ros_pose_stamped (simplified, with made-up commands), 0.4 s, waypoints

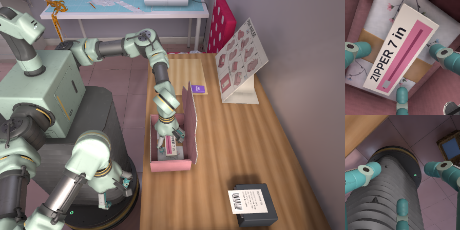R 314 -331 917, -1 0 -100, -91 -42 0, 64, tips 0 -40 147, 34 20 147, -35 20 146. L 479 -78 829, 0 0 -100, -42 -91 0, 83, tips 0 47 147, 46 -26 147, -41 -25 147. Base. Camera 502 -603 1586, 0 66 -75, 100 2 1
right_pose: {position: {x: 0.3143, y: -0.3310, z: 0.9168}, orientation: {x: 0.844, y: -0.537, z: -0.003, w: 0.000}}
right_gripper: {position: 0.0642}
right_thumb: {thumb_x: 0.0000, thumb_y: -0.0398, thumb_z: 0.1466}
right_index: {index_x: 0.0345, index_y: 0.0202, index_z: 0.1468}
right_middle: {middle_x: -0.0351, middle_y: 0.0200, middle_z: 0.1464}
left_pose: {position: {x: 0.4792, y: -0.0781, z: 0.8285}, orientation: {x: -0.976, y: 0.217, z: 0.001, w: 0.001}}
left_gripper: {position: 0.0828}
left_thumb: {thumb_x: 0.0000, thumb_y: 0.0471, thumb_z: 0.1467}
left_index: {index_x: 0.0460, index_y: -0.0265, index_z: 0.1466}
left_middle: {middle_x: -0.0413, middle_y: -0.0246, middle_z: 0.1467}
base: {forward: 0.0000, left: 0.0000, turn_left: 0.000}

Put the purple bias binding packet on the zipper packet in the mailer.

right_pose: {position: {x: 0.3142, y: -0.3311, z: 0.9168}, orientation: {x: 0.844, y: -0.537, z: -0.004, w: 0.000}}
right_gripper: {position: 0.0643}
right_thumb: {thumb_x: 0.0000, thumb_y: -0.0400, thumb_z: 0.1466}
right_index: {index_x: 0.0351, index_y: 0.0200, index_z: 0.1468}
right_middle: {middle_x: -0.0350, middle_y: 0.0201, middle_z: 0.1465}
left_pose: {position: {x: 0.4699, y: -0.0680, z: 0.8933}, orientation: {x: -0.979, y: 0.203, z: 0.000, w: 0.001}}
left_gripper: {position: 0.0840}
left_thumb: {thumb_x: 0.0000, thumb_y: 0.0501, thumb_z: 0.1467}
left_index: {index_x: 0.0435, index_y: -0.0250, index_z: 0.1465}
left_middle: {middle_x: -0.0437, middle_y: -0.0250, middle_z: 0.1467}
base: {forward: 0.0001, left: 0.0001, turn_left: 0.000}
